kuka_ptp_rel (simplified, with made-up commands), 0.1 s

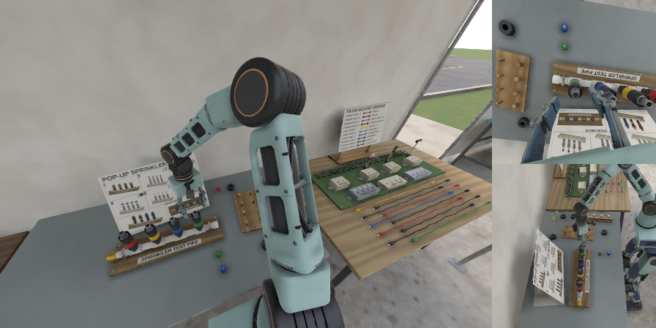R joints 10 31 39 108 -25 49 19, 465 165 193, 1 0 -100, -39 92 0, 69. Torso joints 406. Base. Camera 1 106 754, 74 -27 -62, -34 -94 0

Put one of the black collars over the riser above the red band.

PTP_REL {A1 1.00, A2 1.46, A3 -0.51, A4 -2.18, A5 -0.52, A6 0.91, A7 -1.87}
